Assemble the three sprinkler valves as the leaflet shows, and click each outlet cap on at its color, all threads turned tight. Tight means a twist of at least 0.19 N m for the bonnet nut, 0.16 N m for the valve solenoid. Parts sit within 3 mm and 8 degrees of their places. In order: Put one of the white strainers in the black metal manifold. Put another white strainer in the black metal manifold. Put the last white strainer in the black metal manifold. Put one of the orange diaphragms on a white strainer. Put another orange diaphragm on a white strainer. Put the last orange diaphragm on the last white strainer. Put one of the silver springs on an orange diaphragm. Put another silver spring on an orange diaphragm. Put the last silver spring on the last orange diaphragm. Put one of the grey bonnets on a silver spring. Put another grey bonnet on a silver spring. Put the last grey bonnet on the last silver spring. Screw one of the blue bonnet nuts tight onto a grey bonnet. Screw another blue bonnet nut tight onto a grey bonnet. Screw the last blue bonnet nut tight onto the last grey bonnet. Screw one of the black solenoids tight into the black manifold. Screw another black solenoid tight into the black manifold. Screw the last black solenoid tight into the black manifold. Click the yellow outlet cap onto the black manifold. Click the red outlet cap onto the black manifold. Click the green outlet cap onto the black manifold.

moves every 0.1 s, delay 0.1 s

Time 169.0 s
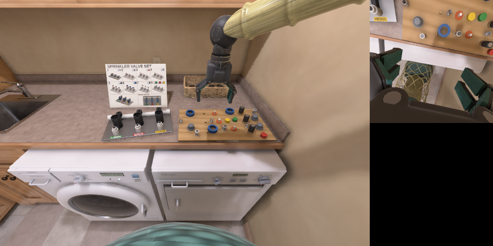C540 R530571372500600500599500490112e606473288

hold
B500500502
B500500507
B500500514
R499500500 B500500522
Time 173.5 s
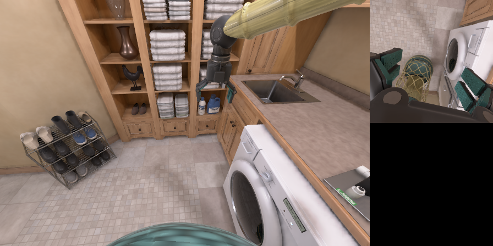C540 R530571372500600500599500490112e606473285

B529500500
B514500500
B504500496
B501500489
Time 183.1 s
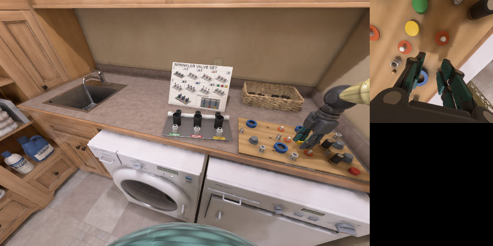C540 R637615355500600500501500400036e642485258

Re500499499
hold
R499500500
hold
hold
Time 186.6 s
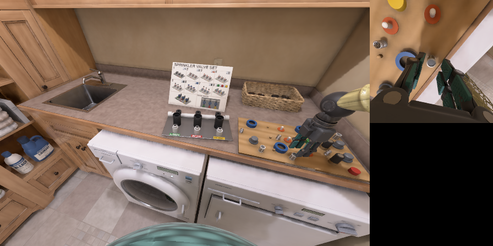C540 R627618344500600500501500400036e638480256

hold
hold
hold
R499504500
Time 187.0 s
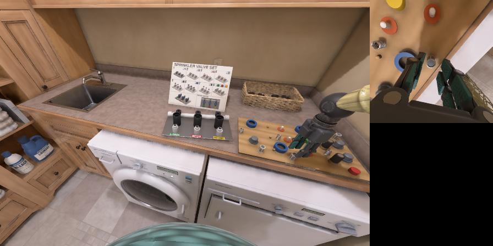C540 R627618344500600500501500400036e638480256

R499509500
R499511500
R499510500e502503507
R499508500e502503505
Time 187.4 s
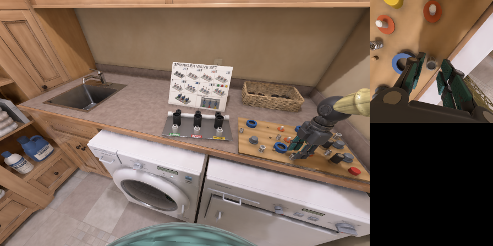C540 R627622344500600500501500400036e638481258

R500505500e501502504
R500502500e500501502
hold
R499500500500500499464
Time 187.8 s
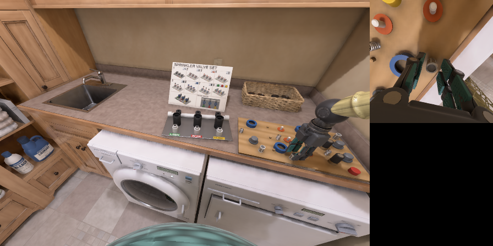C540 R627624345500600500501500400036e638482260

hold
hold
hold
hold
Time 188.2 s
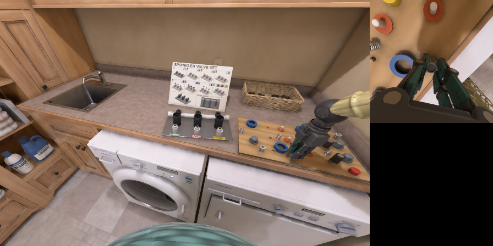C540 R627624345501600500501500400019e638482260

hold
hold
R499493499
R499485500e502498488
R498477501500499500500e502496484
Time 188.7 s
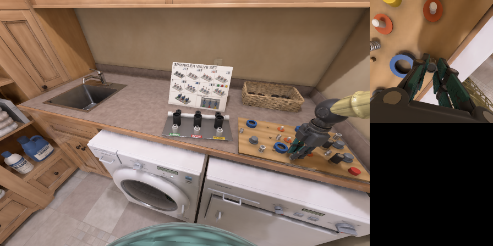C540 R627622344500600500501500400019e638481258

R496473503500497500500
R486472511500492500500
R474475519500487500500
R466481525499483500500e497502515
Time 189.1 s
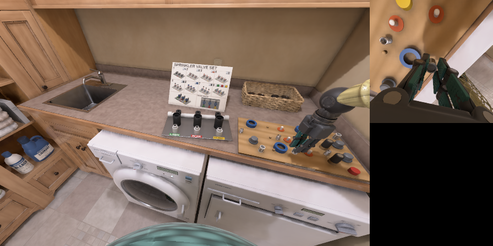C540 R624613347500600500507500400019e637479255

R462485529500480501500e499506521
R461487531500478501500e497506525
R459488530500478501500e494506528
R458490531501478501500e492506529
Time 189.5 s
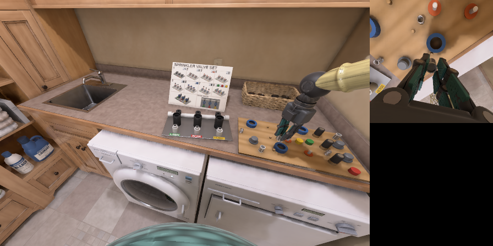C540 R609605359500600499535499406019e634480263

R457491532501478501500e491506531
R458492531501478501500e490507532
R459492531501478500500e488507533
R459493531500478500500e487509533
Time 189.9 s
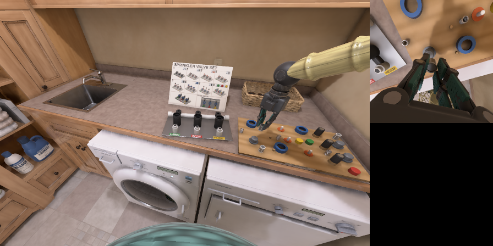C540 R591601372500600500564499423019e630482277

R458494532500478501500
R458495532501478501500
R459495531501478501500e483510533
R460496529501478501500e484512532
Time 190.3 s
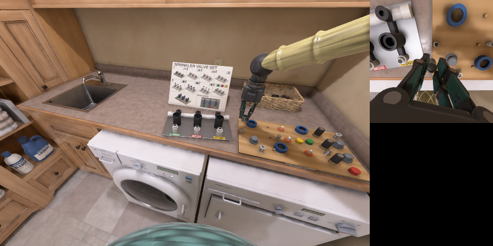C540 R573598386501600499585499448019e622485292

R463498528501480501500e483512531
R468502525501483500500e483512528
R473505521500485500500
R480509515500489501500
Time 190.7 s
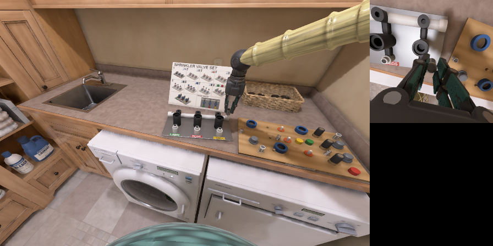C540 R556598399501600499598499478019e613492308

R486511510501493501500
R493510505501496500500
R497508502
hold
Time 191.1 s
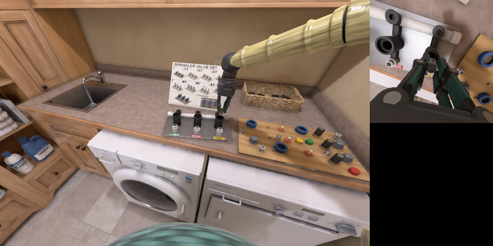C540 R551602403500600500599500488019e610494312

hold
hold
hold
hold
R500506499
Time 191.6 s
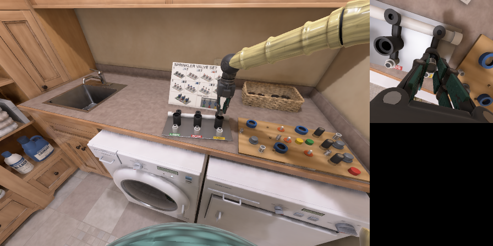C540 R551603403500600500599500488019e610494313

R500511499
R501514499
R500515500e503507505
R499515500
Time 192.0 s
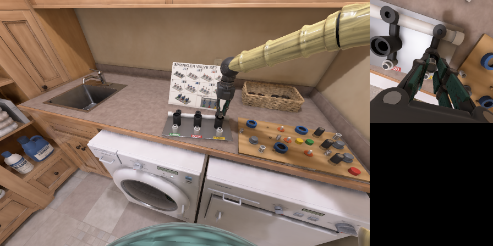C540 R551608403500600500599500488019e610497314

R499514500
R499511500
R499507499
R500503499
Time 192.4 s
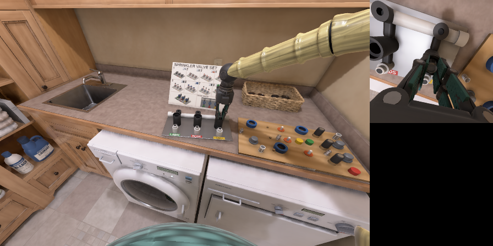C540 R551613403500600500599500488019e610498316

hold
hold
hold
R500501500500500500510
R500501500500500500509
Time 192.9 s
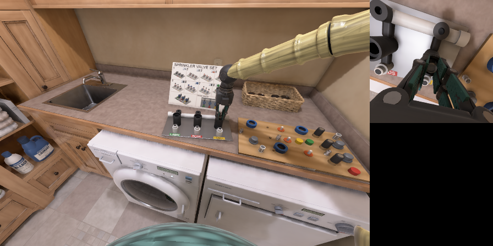C540 R551614403500600500599500488019e610498316

hold
hold
R500497500
R500490499
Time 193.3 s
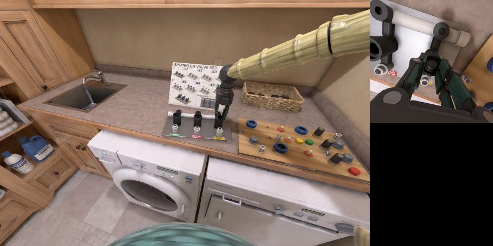C540 R551614403500600500599500488028e610498316

R504483495500500500508
R512480487e515492482
R522484476
R532492467
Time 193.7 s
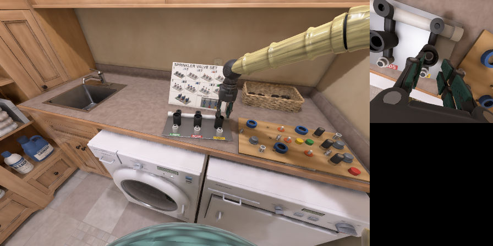C540 R556606397500600500599500488036e616494308

R536499462e534494464
R537502460e536498463
R538504460e535499462
R538506460e534501462
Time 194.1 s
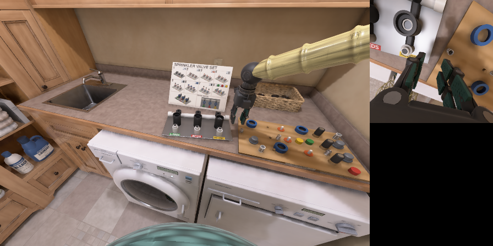C540 R572607381500600501599500488036e631492292

R537507460e533504461
R536508461e531505461
R534509465e528507464
R529511470e523508470
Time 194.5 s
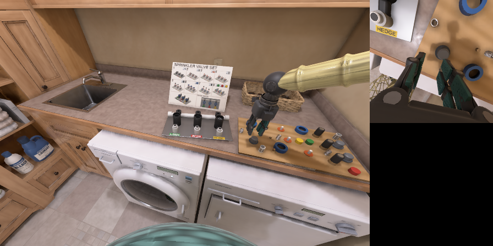C540 R587610364499600501599501488036e645495275

R522514477e517508479
R514516484e511507490
R508515491
R503513496
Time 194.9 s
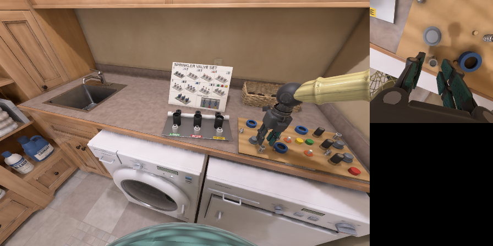C540 R594617356500600500599500488036e650498269

R501507499
R500502500
hold
hold
R499504501
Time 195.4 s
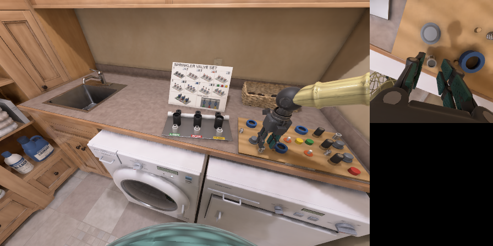C540 R595619356500600500599500488036e650499270

R499508501
R500511501
R500511500
R500508500
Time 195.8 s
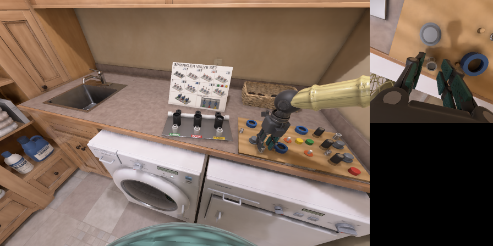C540 R595623356500600500599500488036e650499272

R500504500
R499502500
hold
hold
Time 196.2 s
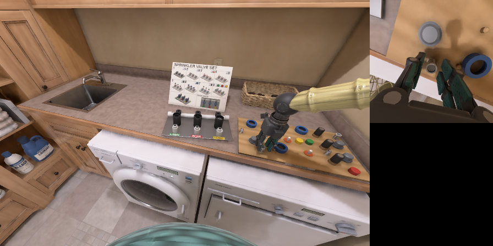C540 R595625356500600500599500488036e650500273

R500499500500500500464
hold
hold
hold
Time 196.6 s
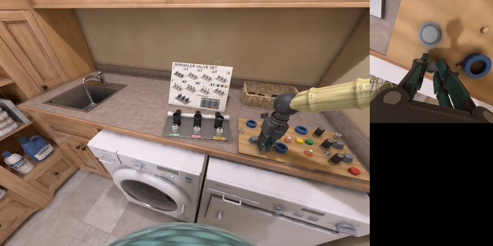C540 R595624356500600500599500488020e650500273

hold
hold
R499492500e503501495
R499484500
R498476500
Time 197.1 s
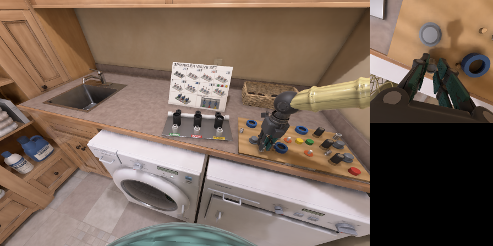C540 R595622356500600500599500488020e650500272

R494471503
R483471511e489489503
R471475519e482488517
R462481525e474486528
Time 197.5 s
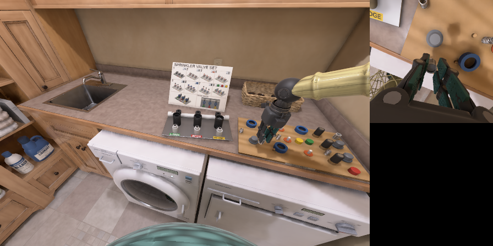C540 R590610360500600500599500488020e648496270

R457485528e470487532
R456488528e468490534
R455488529e467492533
R455489530e467493533
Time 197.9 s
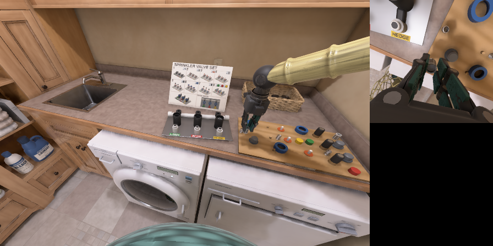C540 R570603373501600499599499488020e631489287

R454491530e466496533
R454492530e465498532
R454493530e465500531
R454493530e464501530
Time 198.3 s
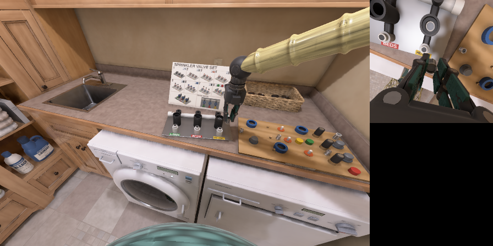C540 R550599386501600499599499488020e615488302

R455495530e464502529
R456496529e464504528
R458497528e466506526
R463500525e470508523
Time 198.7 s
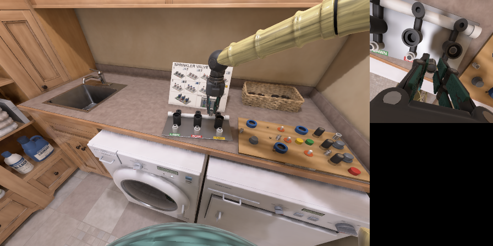C540 R533598398501600499599499488020e603489312

R469503521
R477508516
R484512511
R492511506
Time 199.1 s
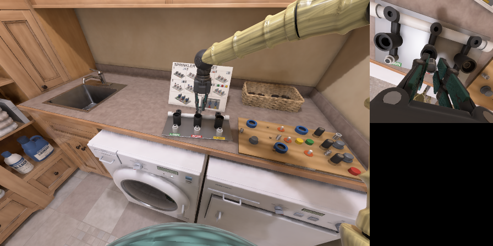C540 R520601406501600499599499488020e589493322

R497508502
R500504500
hold
hold
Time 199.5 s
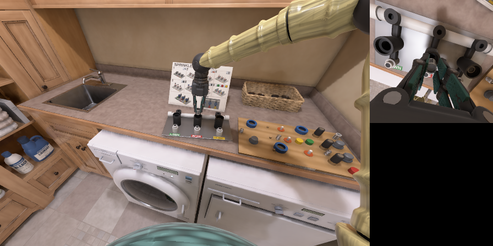C540 R520603407500600500599500488020e588494323

hold
hold
hold
R501500500
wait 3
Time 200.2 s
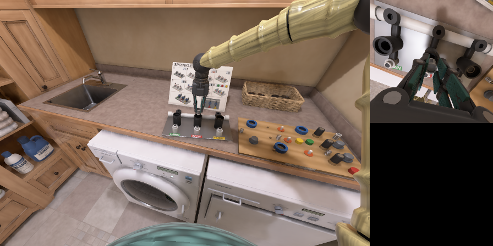C540 R520603407500600500599500488020e588494323

R499505500
R499510500
R499514500
R499515500e502507506
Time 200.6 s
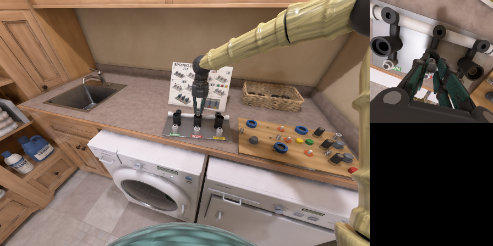C540 R520606407500600500599500488020e588495324

R500515499e502508506
R500514499
R500511499
R499507500
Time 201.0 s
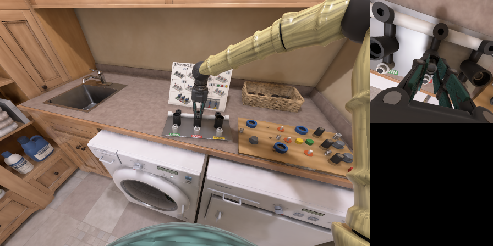C540 R520612407500600500599500488020e588498326

R500503500
hold
hold
hold
R500501500500500500510
